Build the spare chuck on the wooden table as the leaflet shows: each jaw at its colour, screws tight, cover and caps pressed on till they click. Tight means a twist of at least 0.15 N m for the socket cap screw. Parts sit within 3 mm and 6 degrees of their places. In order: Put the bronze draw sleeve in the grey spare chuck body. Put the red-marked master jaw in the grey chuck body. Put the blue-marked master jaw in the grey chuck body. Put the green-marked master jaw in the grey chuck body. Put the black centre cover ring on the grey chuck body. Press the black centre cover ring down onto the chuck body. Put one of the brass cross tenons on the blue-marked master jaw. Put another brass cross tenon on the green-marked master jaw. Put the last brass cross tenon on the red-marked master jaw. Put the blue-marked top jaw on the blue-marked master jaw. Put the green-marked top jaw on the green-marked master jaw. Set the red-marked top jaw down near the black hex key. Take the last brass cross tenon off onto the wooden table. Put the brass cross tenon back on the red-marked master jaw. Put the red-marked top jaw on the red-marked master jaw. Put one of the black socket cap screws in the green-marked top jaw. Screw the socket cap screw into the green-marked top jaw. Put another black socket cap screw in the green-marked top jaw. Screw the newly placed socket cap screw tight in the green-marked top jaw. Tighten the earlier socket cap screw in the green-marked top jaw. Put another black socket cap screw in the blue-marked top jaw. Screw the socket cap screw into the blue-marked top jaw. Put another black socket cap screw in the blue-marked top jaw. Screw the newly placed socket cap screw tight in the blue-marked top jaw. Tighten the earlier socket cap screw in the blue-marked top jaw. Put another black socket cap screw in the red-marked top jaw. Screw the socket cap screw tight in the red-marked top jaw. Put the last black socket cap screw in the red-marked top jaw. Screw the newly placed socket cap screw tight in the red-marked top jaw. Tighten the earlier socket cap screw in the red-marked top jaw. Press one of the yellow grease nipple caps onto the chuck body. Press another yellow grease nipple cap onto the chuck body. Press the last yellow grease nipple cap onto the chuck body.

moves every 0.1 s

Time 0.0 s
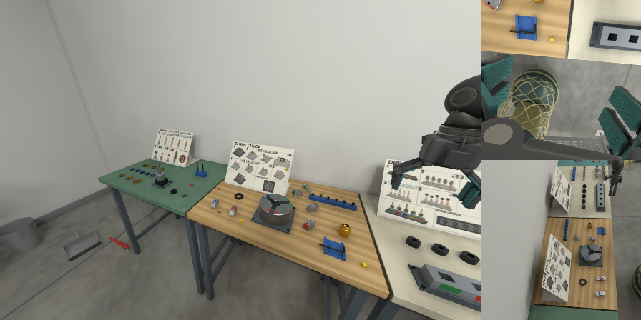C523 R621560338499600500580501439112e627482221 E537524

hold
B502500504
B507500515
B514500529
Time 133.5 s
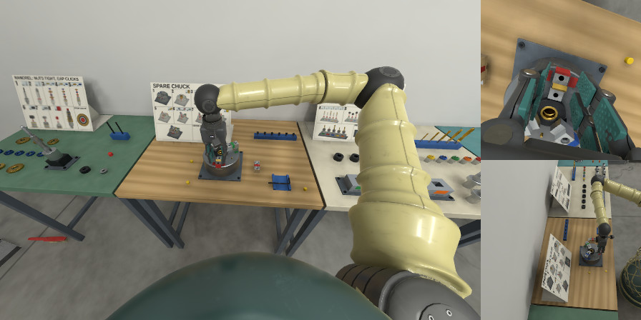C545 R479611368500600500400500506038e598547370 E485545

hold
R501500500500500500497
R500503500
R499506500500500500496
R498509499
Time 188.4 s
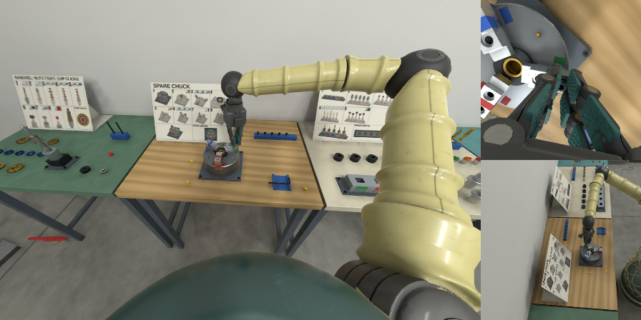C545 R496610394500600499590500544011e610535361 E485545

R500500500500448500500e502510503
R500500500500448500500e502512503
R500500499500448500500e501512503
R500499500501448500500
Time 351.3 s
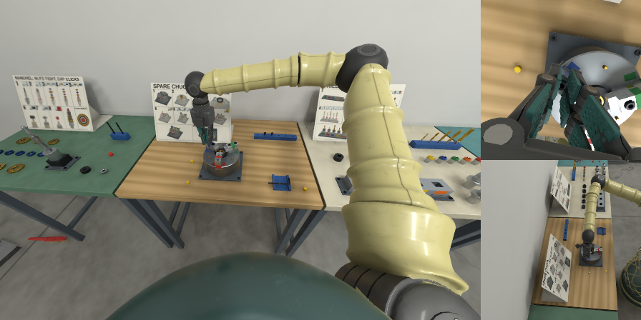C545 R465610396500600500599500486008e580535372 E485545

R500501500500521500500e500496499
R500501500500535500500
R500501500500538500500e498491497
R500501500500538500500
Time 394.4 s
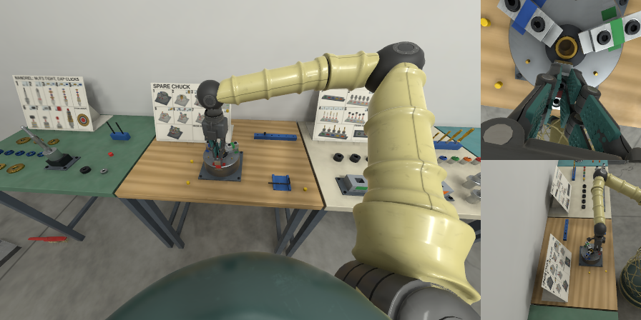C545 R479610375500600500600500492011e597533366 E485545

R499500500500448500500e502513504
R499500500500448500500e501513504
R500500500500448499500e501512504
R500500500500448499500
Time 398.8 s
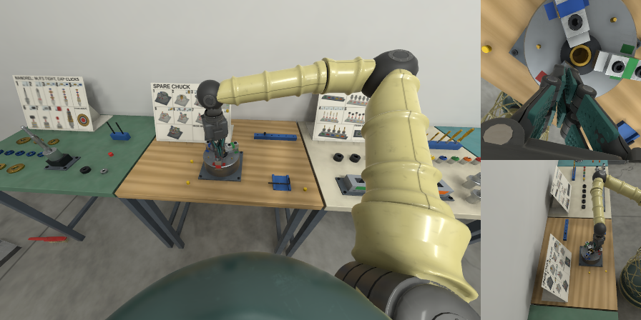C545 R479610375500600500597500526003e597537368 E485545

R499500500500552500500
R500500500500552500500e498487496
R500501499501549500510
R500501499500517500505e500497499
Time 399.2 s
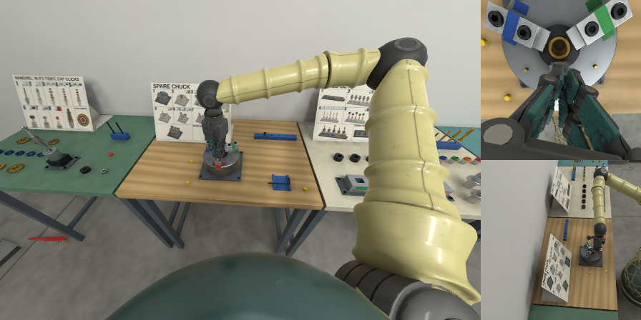C545 R479610375500600500590500457015e596531366 E485545

R499501500500475500500e502509503
R500501501500453500500e503514504
R500501500500448500500e503514504
R500501499500448500500e502513504
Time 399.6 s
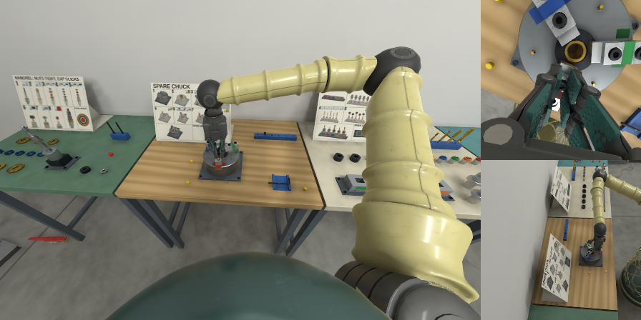C545 R479610375500600500597500523011e597535367 E485545

R500501500500448500500e502511503
R500501500500448500500e501512503
R499500500501447500500e500514504
R499500500501447500500
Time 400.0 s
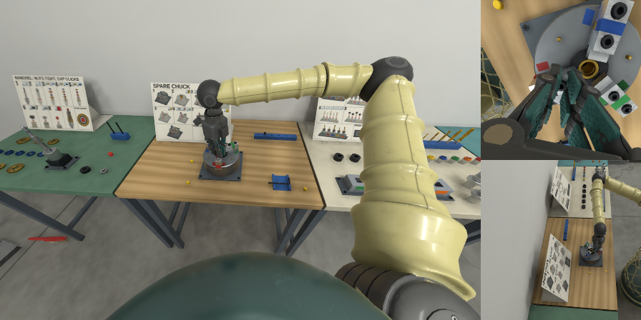C545 R479610375500600500551500586011e598541368 E485545

R500501500500448500500e500511503
R500501500500448499500e502511503
R500500500500448500500e499512503
R499500500500461500489
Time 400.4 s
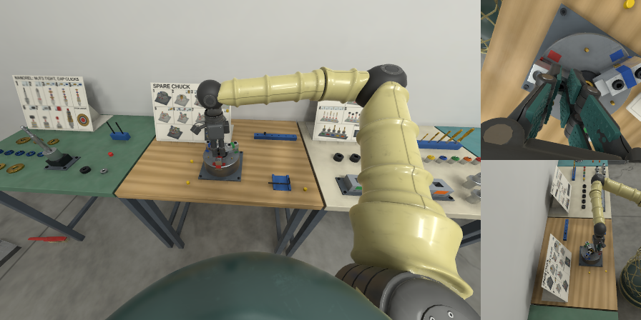C545 R479610375500600499478500597011e598545370 E485545

R500500500500501500500e500500500
R500500500501536500500e500493498
R500501500500550500500
R499501500500553500500e498490498
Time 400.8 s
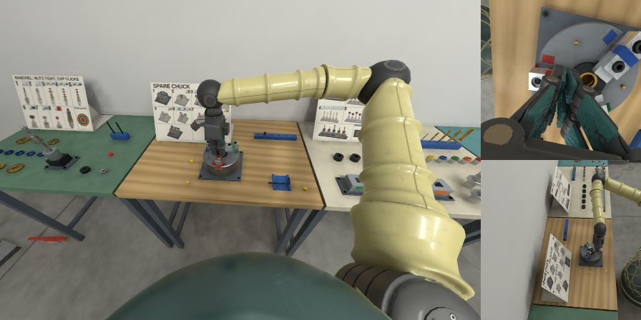C545 R479610375500600500527500596003e598543369 E485545

R499500500500553500500
R500500500500552500500e500489497
R500500500500552500500e500490497
R500500499500552500500e499490497
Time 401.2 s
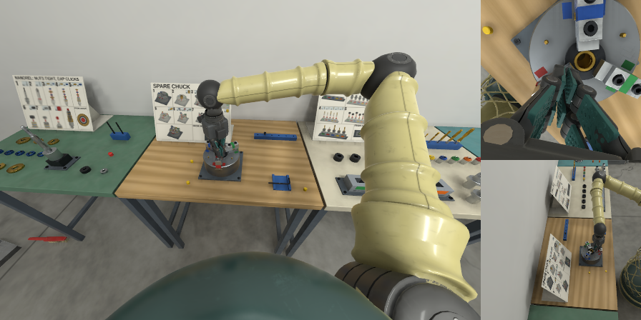C545 R479610375500600500588500548003e598538368 E485545

R500500499500553500500e498489497
R499500500500552500500
R499500500500552500500e499486496
R499500500500552500500e498490497
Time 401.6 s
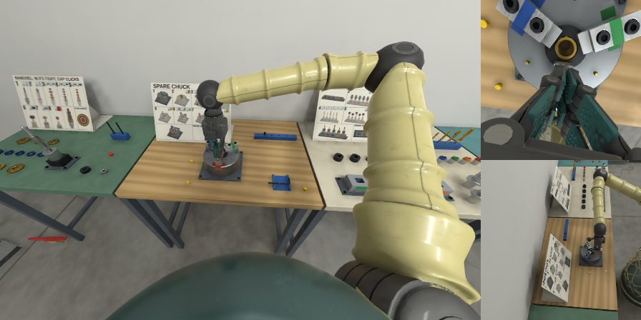C545 R479610375500600500598500481003e596533366 E485545

R500500500500538500500
R500500500501517500500
hold
hold
R500500500500500500500
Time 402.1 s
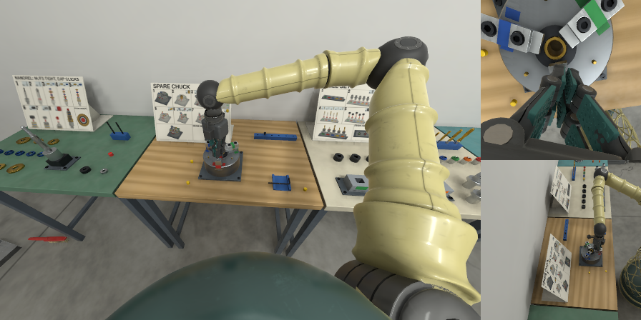C545 R479610375500600500586500448003e596530365 E485545

R500500500500500500510
R499500500500486500505e501505502
R499500500500465500500e502512504
R500501500500452500500
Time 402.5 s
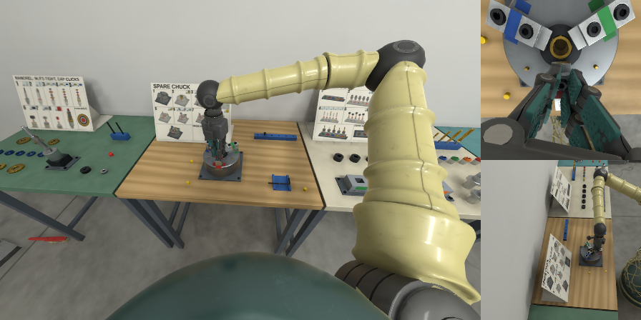C545 R479611375500600500596500471011e596533366 E485545

R500500500500448500500e503512503
R499500499501448500500e502514504
R499500499501448500500
R500501500500448499500e501511504
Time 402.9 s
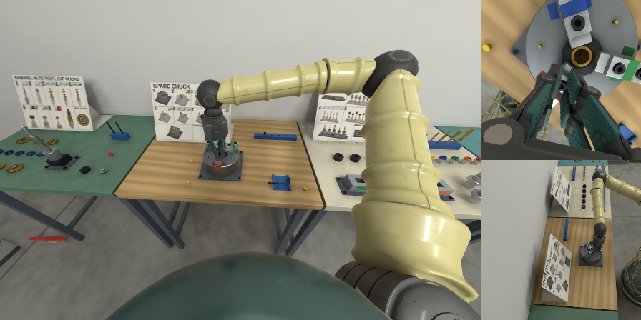C545 R479610375500600500588500547011e598537367 E485545

R500501500500447499500e502513504
R500500500500448500500e501513503
R500500500500448500500e501512503
R500500500500448500500e501511503
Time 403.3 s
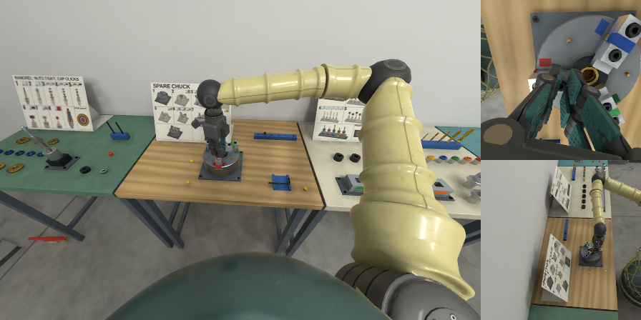C545 R479610375500600500528500596011e598543369 E485545

R500500500500448500500e501509502
R499500500501456500489e500508502
R499500500501492500500
R500500499500531500500e498495499
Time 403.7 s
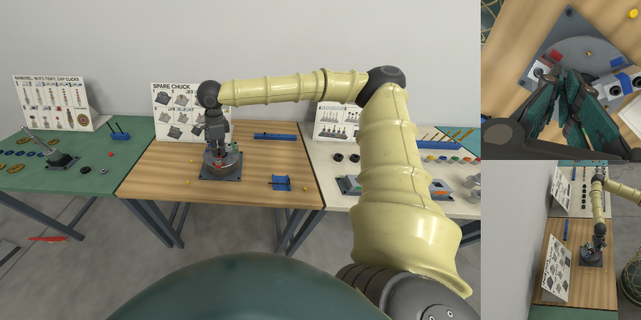C545 R479611375500600500478500597005e598545370 E485545

R499500499500549500500
R499500499500552500500e499491498
R500500500500553500500
R500500500500552500500e499489497
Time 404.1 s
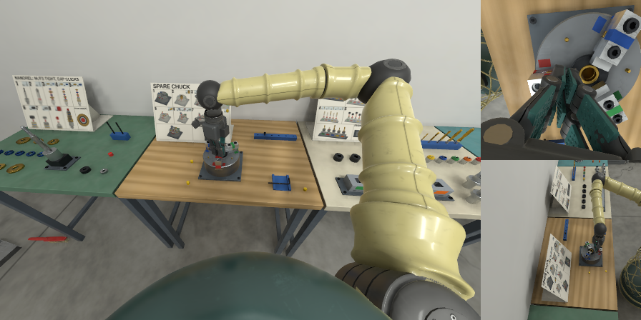C545 R479611375500600500552500586003e598541369 E485545

R499500500500552501500
R499500499500552501500e499490497
R499500499500552500500
R500500500500551500500e498489497
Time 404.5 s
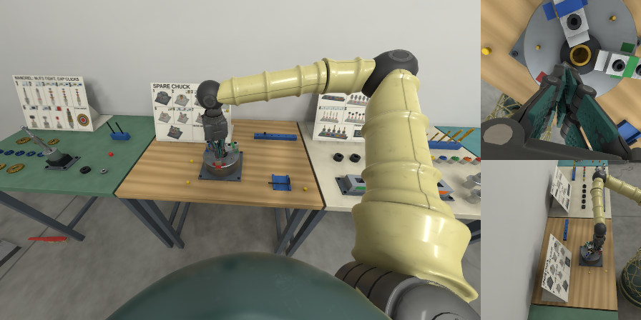C545 R479611375500600500597500524003e597535367 E485545

R500500500500552500500e499490497
R500500500500552501500e498488496
R499500500500533500510
R499500500500495500505e499503501
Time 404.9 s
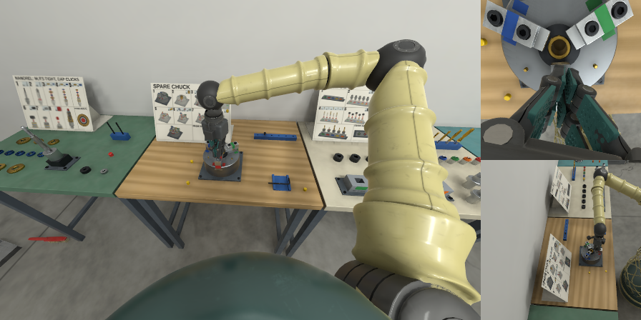C545 R479611375500600500591500458007e596531366 E485545

R499500500500466500500e503511503
R501501500500455500500
R500500500500454500500e503511503
R499500500501454500500e502514504
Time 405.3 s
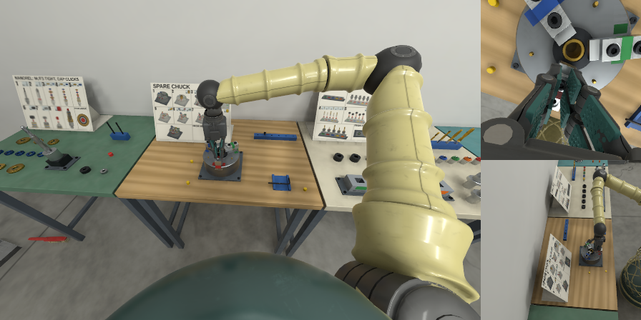C545 R479610375500600500599500515011e597535367 E485545

R500501500501454500500
R500501500500454500500e501510503
R500501499500454499500e501512504
R500500500500454499500
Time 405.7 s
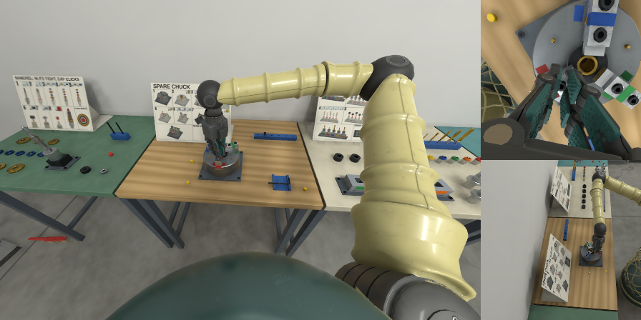C545 R479611375500600500566500575011e598540369 E485545

R500500500500472500489
R500500500500508500500e501501500
R500500500500535500500
R499500500500545500500e499492498
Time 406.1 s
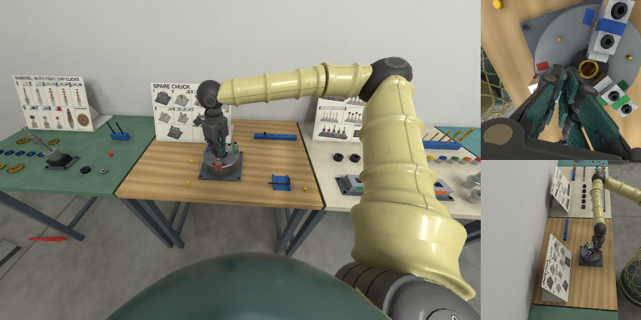C545 R479611375500600500566500575006e598540368 E485545

R499500500501546500500
R499500500500546500500e499490497
R499500500500546500500
R499500500500545500500e499490497
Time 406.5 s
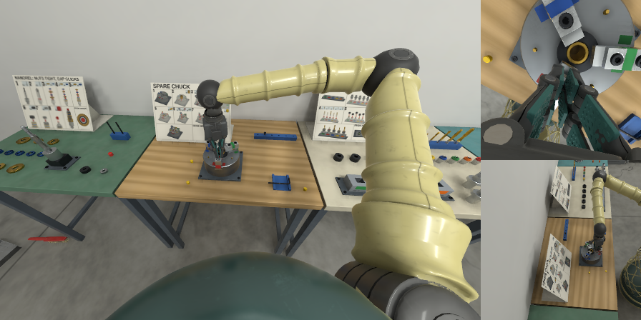C545 R479610375500600500597500522006e597535367 E485545

R499500500500545500500e498492498
R499500500500546501500
R500500500501537501500e499489496
R499500500501518500500
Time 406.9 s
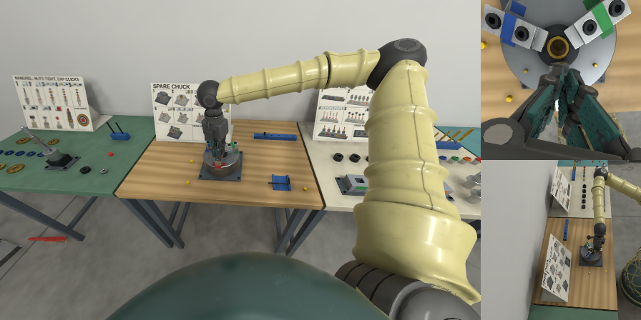C544 R479611375500600500588500452006e596531366 E485545

R499500500500505500500
R500500500500501500500
hold
hold
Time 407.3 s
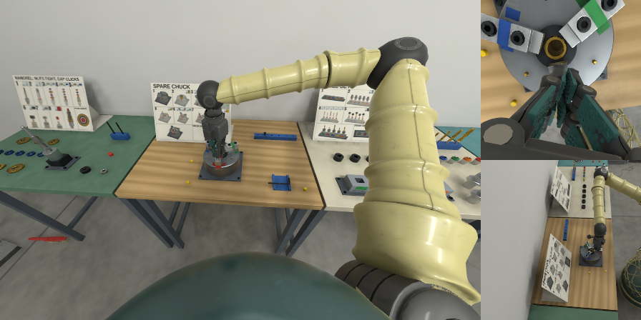C545 R479611375500600500585500448003e596530365 E485545

R499500500500500500510
R499500500500500500508
hold
hold
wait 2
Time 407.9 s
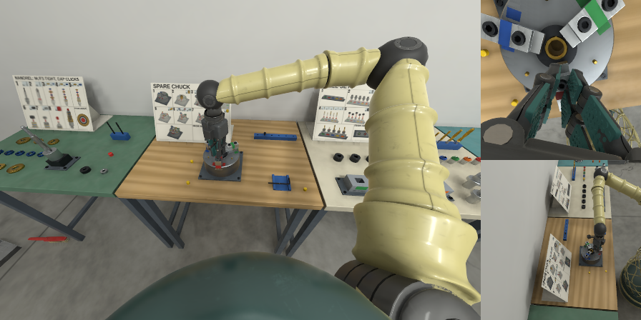C545 R479610375500600500585500448014e596530365 E485545

hold
hold
R500500500500499500500
R500497500
R499493502500495500504
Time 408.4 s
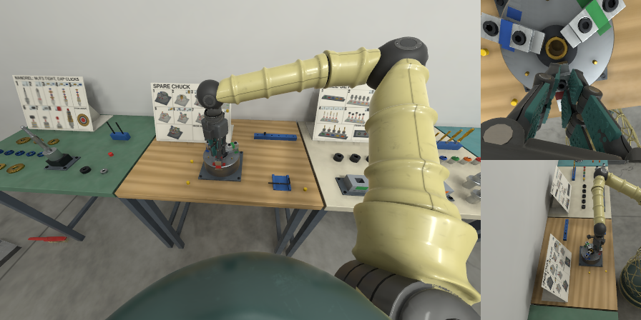C545 R479610375500600500586500449014e596530365 E485545

R496489505500488500500e498501501
R493490508500480500510e495505504
R491494512500472500500e491508506
R489497515500467499506e489508507
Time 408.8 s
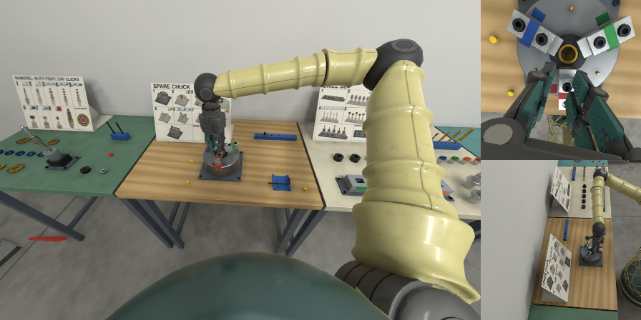C545 R477606378500600500595500469025e594532367 E485545

R488498516500466500500e487511508
R487500516500465500505e488510508
R488500517501465500500e488509507
R488500517501465500500e488510507
